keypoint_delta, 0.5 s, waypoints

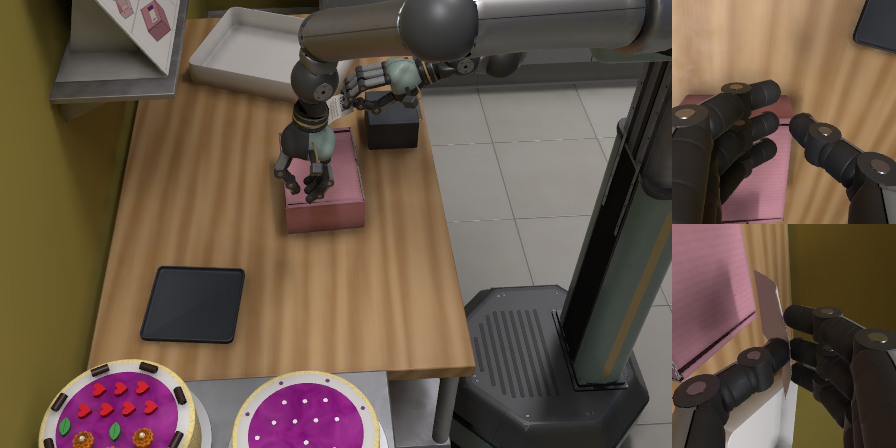R 16 983 1272, -92 39 -8, -38 -92 -3, 0, tips 0 -5 142, 23 9 147, 0 10 144, -23 9 147. L -75 985 1026, -13 99 -2, -99 -13 -10, 6, tips 0 13 145, 23 -12 147, 0 -11 147, -23 -11 146. Base. Camera 1992, -1 73 69, 100 2 0

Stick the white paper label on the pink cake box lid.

R440515454503506498502507497t500503498i500500500m500494498r500500500 L500500499495500500504501501t500501499i500500499m500500500r500500500 B500500500
